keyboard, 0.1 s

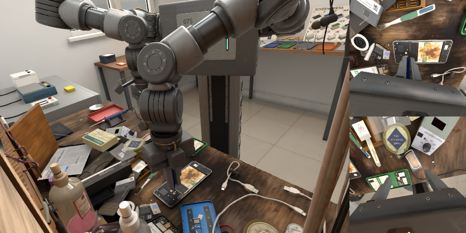R -120 333 636, 0 100 0, -69 0 73, 88. L -46 381 381, 0 100 0, 87 0 49, 8. Base. Camera 425, -5 47 88, 99 11 0

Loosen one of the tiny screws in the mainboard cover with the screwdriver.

L> q3 x8
